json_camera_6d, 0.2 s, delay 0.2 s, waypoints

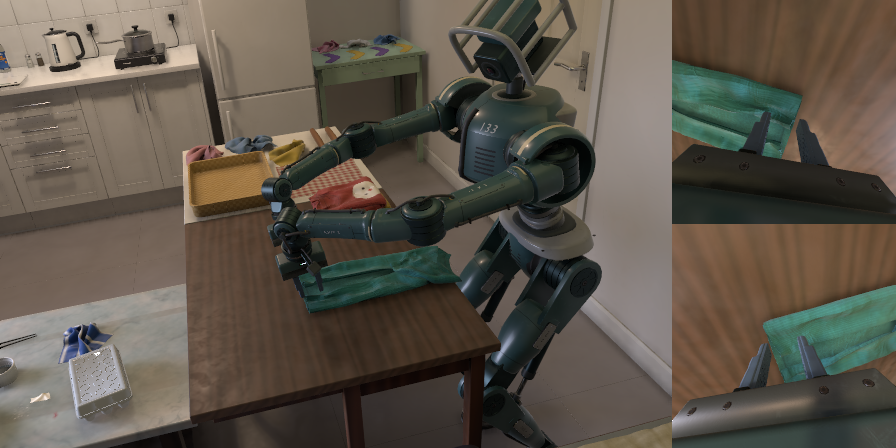R -89 100 1548, 29 89 35, 94 -34 9, 38. L -62 158 1436, 20 75 63, -94 32 -9, 37. Base. Camera 1656, -9 -87 -48
{"right": {"position": [-0.089, 0.100, 1.548], "rotation": [-0.195, -0.302, 0.933, 0.937, -0.338, 0.086], "gripper": 0.038}, "left": {"position": [-0.062, 0.158, 1.436], "rotation": [0.270, 0.572, -0.775, -0.942, 0.322, -0.091], "gripper": 0.037}, "base": [0.000, 0.000, 0.000]}

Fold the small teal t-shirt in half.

{"right": {"position": [-0.091, 0.120, 1.558], "rotation": [-0.200, -0.325, 0.924, 0.936, -0.341, 0.082], "gripper": 0.038}, "left": {"position": [-0.064, 0.178, 1.449], "rotation": [0.272, 0.581, -0.767, -0.945, 0.313, -0.097], "gripper": 0.037}, "base": [0.000, 0.000, 0.000]}
